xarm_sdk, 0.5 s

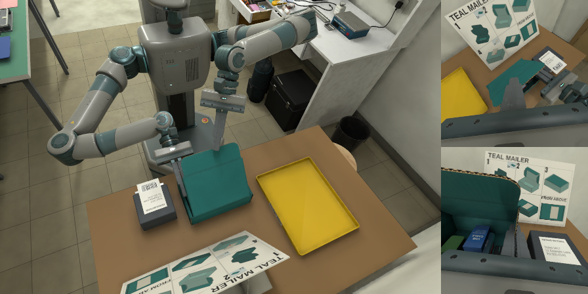R 696 -182 101, 94 -2 -34, -3 -100 -2, 2. L 649 -61 251, 50 -33 -80, -55 -84 0, 0. Base. Camera 1052 -267 897, -50 28 -82, 39 92 7
right.set_servo_cartesian([695.7, -182.1, 101.1, -176.3, -70.1, -5.0])
right.set_gripper_position(14)
left.set_servo_cartesian([648.9, -60.8, 250.6, -179.9, -36.9, -33.4])
left.set_gripper_position(0)
base.move(0.0, 0.0, 0.0)

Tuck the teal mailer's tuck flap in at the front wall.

right.set_servo_cartesian([695.8, -182.0, 100.2, -176.0, -69.9, -5.3])
right.set_gripper_position(0)
left.set_servo_cartesian([627.0, -67.6, 205.6, -180.2, -44.9, -34.4])
base.move(0.1, 0.0, 0.0)
